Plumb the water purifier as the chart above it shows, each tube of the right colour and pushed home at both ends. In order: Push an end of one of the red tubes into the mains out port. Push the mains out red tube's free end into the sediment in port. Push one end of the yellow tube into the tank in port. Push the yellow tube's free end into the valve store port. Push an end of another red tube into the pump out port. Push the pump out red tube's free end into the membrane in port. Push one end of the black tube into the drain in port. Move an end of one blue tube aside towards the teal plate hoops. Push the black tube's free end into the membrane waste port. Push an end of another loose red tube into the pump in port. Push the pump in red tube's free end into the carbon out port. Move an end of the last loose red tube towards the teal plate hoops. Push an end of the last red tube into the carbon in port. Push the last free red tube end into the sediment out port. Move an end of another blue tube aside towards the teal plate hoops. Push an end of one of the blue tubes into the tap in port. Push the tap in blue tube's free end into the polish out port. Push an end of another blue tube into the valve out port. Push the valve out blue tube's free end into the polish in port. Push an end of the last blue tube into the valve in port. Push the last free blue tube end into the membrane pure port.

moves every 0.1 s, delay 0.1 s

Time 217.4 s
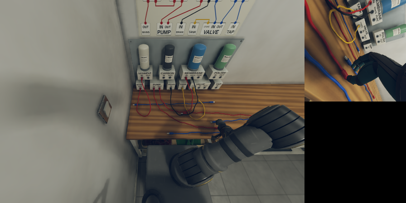C552 R621669327539591516506480598022t513523604i520558605m505557605e580558278 E500552

R497516500500501500500t501511497i500494499m500495498
R499512500t499492502i501502501m500503501
R500507501t499491502
Rt500489503
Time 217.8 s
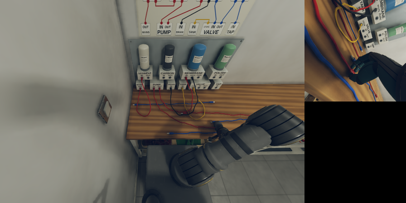C552 R620675327539591516508480598014t513529603i520555605m505554604e583561281 E500552

Rt500490502
R500503500t501489503
Rt501488502
Rt501495502i500496500m500498501
Rt501500501i500494500m500496500
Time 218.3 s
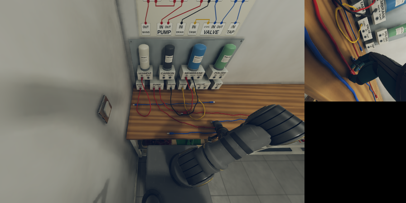C552 R620674328540590516507480598017t512527603i520556606m505557605e583561281 E500552

Rt501501501i500494500m500495500
Rt501499501m500495500
Rm500499500
Rt502506498i499494498m500496498
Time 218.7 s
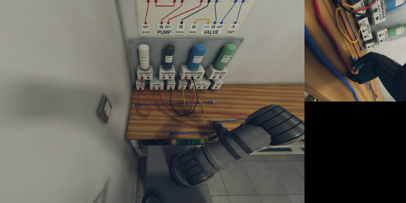C552 R619674328540591515508480598011t511529604i521553606m505553606e584561281 E500552

Rt503514495i498490496m500493496
Rt504519492i498488495m499491495
Rt504518493
Rm499491497
Ri497488496
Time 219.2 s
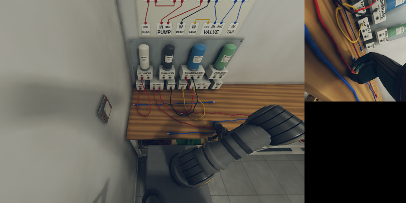C552 R619675327540591515508480598009t511530603i521551605m505552604e584562281 E500552

hold
hold
R499491503
R496479506499498500500
R490466516499492499500t503515494i499490496m500494497
